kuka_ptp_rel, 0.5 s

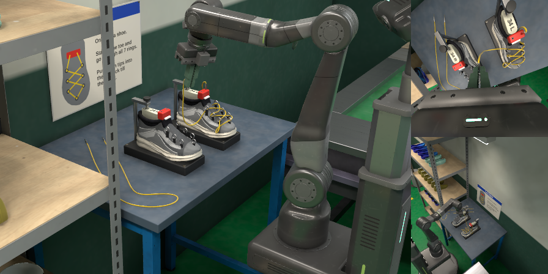R joints -13 4 81 -1 82 35, 457 21 231, 22 3 -97, -37 -92 -11, 4. Torso joints 302. Base. Camera -530 1361 859, 51 -74 -44, -82 -58 3

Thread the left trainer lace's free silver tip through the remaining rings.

PTP_REL {A1 1.95, A2 2.26, A3 17.35, A4 0.37, A5 -12.98, A6 -21.55}
GRIP(0.0)
